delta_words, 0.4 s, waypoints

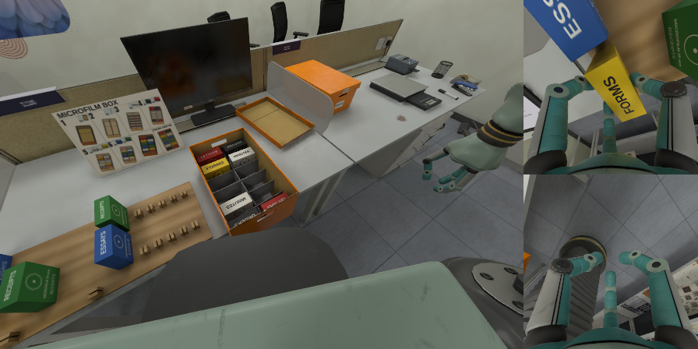R 489 394 284, -1 100 -2, 64 -1 -76, 28, tips 0 -22 147, 19 11 147, -19 11 147. L -755 526 -18, 0 100 -1, 85 0 52, 45, tips 0 38 147, 23 -16 145, -21 -16 145. Base. Head -10 52. Camera 624, 0 79 61, 100 0 0

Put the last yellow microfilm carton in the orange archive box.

R right 0 tipaway 0t500501500i500500500m500500500 L left 1 up 15 close 15t500484496i496511497m505514496
